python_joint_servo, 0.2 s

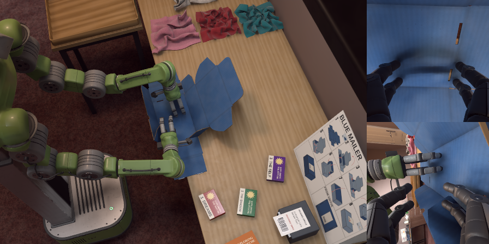R joints 13 -6 70 20 107 -114 118, 548 -61 837, 11 93 -34, 0 -34 -94, 55, tips 19 -35 147, 18 36 146, -18 35 146, -18 -36 146. L joints -14 21 34 53 44 -127 -31, 613 74 779, 10 -1 -99, -1 100 -1, 100, tips 18 58 147, 18 -58 147, -18 -58 147, -18 58 147. Torso joints 613. Base. Camera 529 -974 2398, 5 50 -86, 97 -24 -9
right.servo_j([0.218, -0.103, 1.226, 0.343, 1.875, -1.995, 2.054])
right.gripper.move(0.055)
right.move_thumb(0.019, -0.035, 0.147)
right.move_index(0.018, 0.036, 0.146)
right.move_middle(-0.018, 0.035, 0.146)
right.move_ring(-0.018, -0.036, 0.146)
left.servo_j([-0.236, 0.366, 0.587, 0.919, 0.763, -2.209, -0.549])
left.gripper.move(0.100)
left.move_thumb(0.018, 0.058, 0.147)
left.move_index(0.018, -0.058, 0.147)
left.move_middle(-0.018, -0.058, 0.147)
left.move_ring(-0.018, 0.058, 0.147)
torso.move(0.613)
base.move(0.000, 0.000, 0.000)

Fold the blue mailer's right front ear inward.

right.servo_j([0.219, -0.102, 1.225, 0.343, 1.876, -1.995, 2.053])
right.move_thumb(0.019, -0.036, 0.147)
right.move_middle(-0.018, 0.035, 0.147)
right.move_ring(-0.018, -0.036, 0.147)
left.servo_j([-0.238, 0.362, 0.578, 0.924, 0.751, -2.196, -0.562])
left.gripper.move(0.101)
left.move_thumb(0.018, 0.057, 0.146)
left.move_index(0.018, -0.060, 0.147)
